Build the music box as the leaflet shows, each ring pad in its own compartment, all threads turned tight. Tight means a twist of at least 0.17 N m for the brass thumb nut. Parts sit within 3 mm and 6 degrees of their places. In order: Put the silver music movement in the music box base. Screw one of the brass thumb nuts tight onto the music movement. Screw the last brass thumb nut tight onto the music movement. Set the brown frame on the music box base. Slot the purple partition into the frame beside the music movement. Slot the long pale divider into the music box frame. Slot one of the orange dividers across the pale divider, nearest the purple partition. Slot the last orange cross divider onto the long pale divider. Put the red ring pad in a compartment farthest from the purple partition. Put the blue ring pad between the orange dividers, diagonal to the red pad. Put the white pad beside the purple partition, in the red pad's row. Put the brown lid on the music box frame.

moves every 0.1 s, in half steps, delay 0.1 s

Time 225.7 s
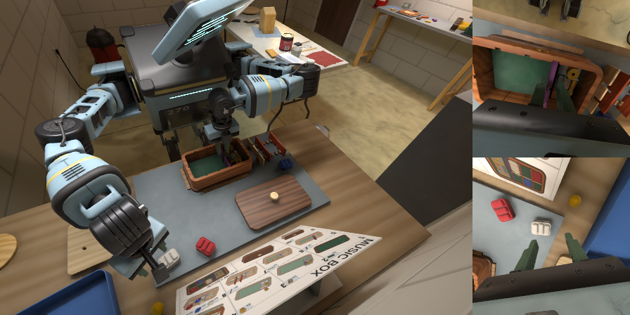C550 R454643288500600500450500413053e399596342 L493648386500600500589500545021e562593421

L560460526500498500500e547480556
L579478532e556490569
L592492538
L590506540
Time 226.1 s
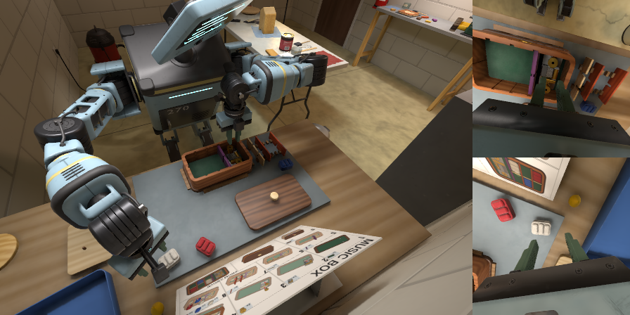C550 R454643288500600500450500413053e399596342 L507641393500600500589500546021e573592436

L575520533500498500500
L560532526
L537542515
L517544507e510516516
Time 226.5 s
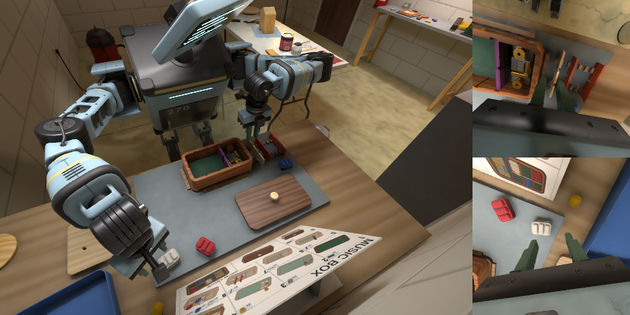C550 R454643288500600500450500413053e399596342 L522646399500600499588501547021e581598449

L507536502e504510505
L503524501
hold
L500504500
